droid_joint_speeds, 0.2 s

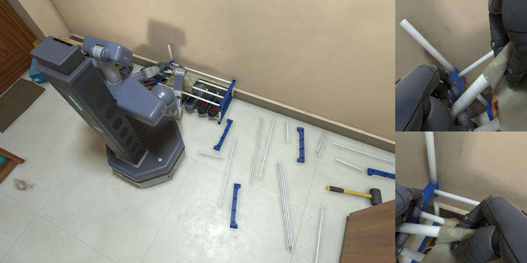R joints -24 29 1 63 11 -47 28, 583 81 249, -1 50 -87, 100 3 0, 0, tips 15 37 124, 22 49 125, 5 48 125, -12 48 121, -28 49 109. L joints 54 31 -89 83 -12 -43 56, 581 172 234, 32 1 -95, -94 -6 -32, 12, tips 17 -27 106, 18 -66 108, 7 -43 74, -9 -41 66, -22 -39 59. Torso joints 42. Base. Camera -406 -697 1586, 40 26 -88, 46 -89 -5

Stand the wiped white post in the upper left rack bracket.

[-0.01, 0.00, 0.00, -0.01, -0.01, 0.01, 0.01, 1.00, 0.000, 0.000, 0.000, 0.000, 0.000, 0.000, 0.000, 0.000, 0.000, 0.000, 0.000, 0.000, 0.000, 0.000, 0.000, -0.28, 0.22, 0.13, -0.18, 0.51, -0.17, -0.14, 0.88, 0.000, 0.000, 0.000, 0.000, 0.000, 0.000, 0.000, 0.000, 0.000, 0.000, 0.000, 0.000, 0.000, 0.000, 0.000, 0.000, 0.000, 0.000, 0.00]
